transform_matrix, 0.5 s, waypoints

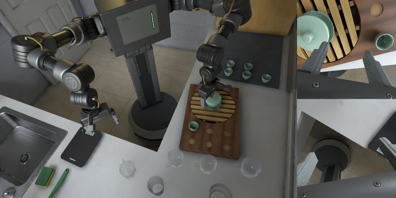R 549 -344 297, 0 0 -100, 0 -100 0, 110. L 560 171 182, 1 0 -100, 42 -91 0, 62. Base. Camera 1067 -204 1010, -62 10 -78, 35 92 -16
right matrix: 1.000 0.000 -0.001 0.549 0.000 -1.000 0.001 -0.344 -0.001 -0.001 -1.000 0.297; gripper: 0.110
left matrix: 0.909 0.417 0.008 0.560 0.417 -0.909 0.000 0.171 0.007 0.003 -1.000 0.182; gripper: 0.062
base: 0.000 0.000 0.000

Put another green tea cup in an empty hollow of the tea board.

right matrix: 1.000 0.000 0.000 0.549 0.000 -1.000 0.000 -0.344 0.000 0.000 -1.000 0.296
left matrix: 0.909 0.416 0.000 0.474 0.416 -0.909 0.001 0.358 0.000 -0.001 -1.000 0.147
